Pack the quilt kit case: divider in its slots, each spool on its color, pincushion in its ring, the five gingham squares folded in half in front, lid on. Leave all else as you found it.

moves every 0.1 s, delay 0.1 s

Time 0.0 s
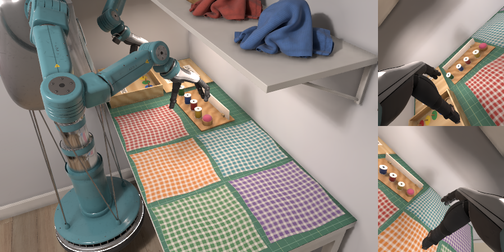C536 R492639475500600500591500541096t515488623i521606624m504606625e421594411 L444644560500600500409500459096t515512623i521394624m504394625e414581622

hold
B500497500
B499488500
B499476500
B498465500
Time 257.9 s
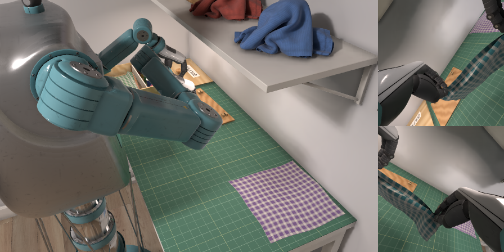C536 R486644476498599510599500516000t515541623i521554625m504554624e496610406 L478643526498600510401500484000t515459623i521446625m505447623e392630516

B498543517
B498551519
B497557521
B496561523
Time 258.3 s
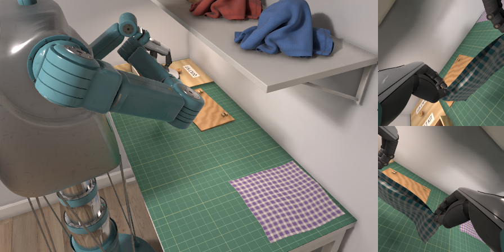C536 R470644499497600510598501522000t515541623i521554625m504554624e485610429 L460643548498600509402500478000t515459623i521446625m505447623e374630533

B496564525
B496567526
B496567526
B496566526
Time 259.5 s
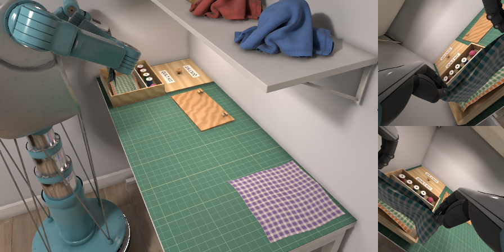C536 R409644567496600509592500540000t515541623i521554625m504553624e438610501 L390643613496600509408500460000t515459623i521446625m505447623e309630582

B500506502
hold
hold
hold
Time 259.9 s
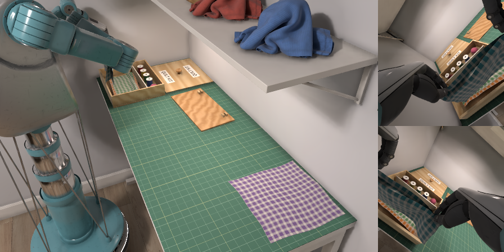C536 R409644568496600509592500540000t515541623i521554625m504553624e437610502 L389643614496600509408500460000t515459623i521446625m505447623e308630583

hold
hold
hold
hold
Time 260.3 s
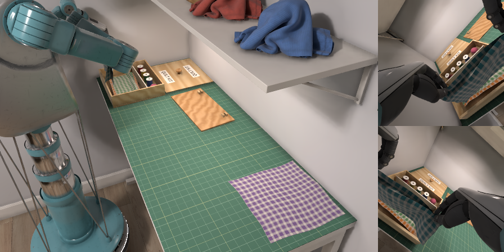C536 R408644568496600509592500540000t515541623i521554625m504553624e437610502 L389643614496600509408500460000t515459623i521446625m505447623e308630583

hold
hold
hold
hold
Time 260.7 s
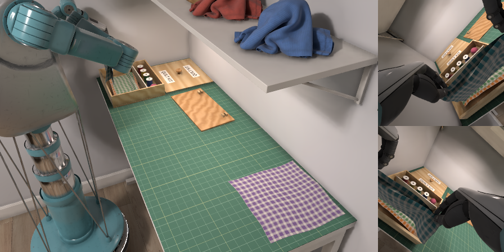C536 R408644568496600509592500540000t515541623i521554625m504553624e437610502 L389643614496600509408500460000t515459623i521446625m505447623e308630583

hold
hold
hold
hold
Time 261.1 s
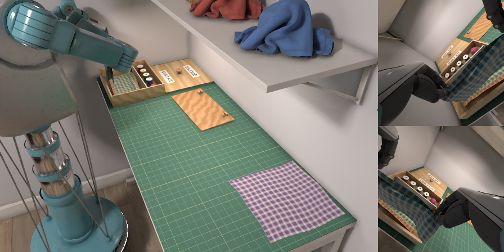C536 R408644568496600509592500540000t515541623i521554625m504553624e437610502 L389643614496600509408500460000t515459623i521446625m505447623e308630583

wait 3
R501503506500500499500 L495502502
R503506512501500499500 L490505504501500499500
R503508515501500498500 L487507506501500498500
R503509514 L488509505501500498500
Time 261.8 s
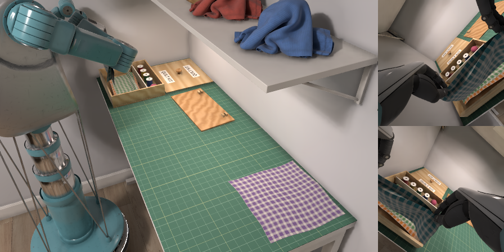C536 R409646572497600509592499540000t515541623i521554625m504553624e436610504 L385645616498600510409502460000t515459623i521446625m505447623e304630582

R502512511501500499500 L491512504
R502515507e499499501 L494514502
R501517503 L497516501
R500518501 L499517500
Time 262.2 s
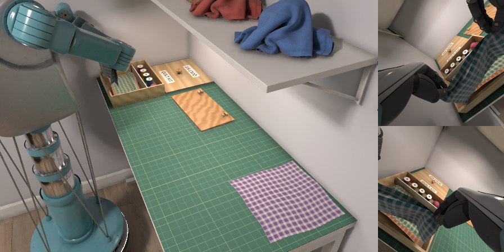C536 R411652576498599510592497540000t515541623i521554625m504553624e435610504 L383651617498599510409503460000t515459623i521446625m505447623e299630579

R499519499 L500517500
R500518500 L500517500
R501517500e499504498 L501516501
R501516500e499503499 L504516502
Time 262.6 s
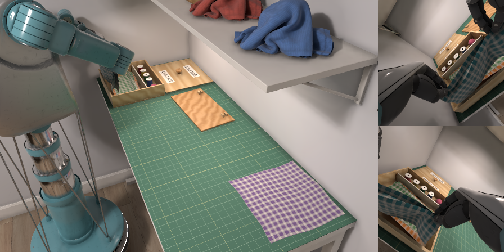C536 R410660576498599510592498540000t515541623i521554625m504553624e433612503 L383658617498599510408503460000t515459623i521446625m505447623e298632577

R503515501 L509513504
R504513501 L513510506
R506512502 L514508507
R506511502 L514508508
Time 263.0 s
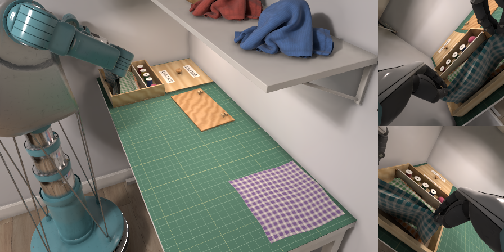C536 R412665576498599510592498540000t515541623i521554625m504553624e433614502 L388663619498599510408502460000t515459623i521446625m505447623e303633577

R506510503501500498500 L513509508501500498500
R506509503 L512511506
R507509503501500498500 L512512506502500497500
R508510504502500497500 L512512506502500497500
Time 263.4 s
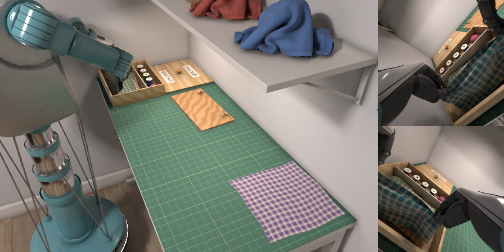C536 R415669577501599511591495540000t515541623i521554625m504553624e432615501 L393667622501599511409505460000t515459623i521446625m505447623e307633577

R508510504502500497500 L511512506502501497500
R507508503501500498500 L509511505
R504505502 L506507503
L503502501500500499500
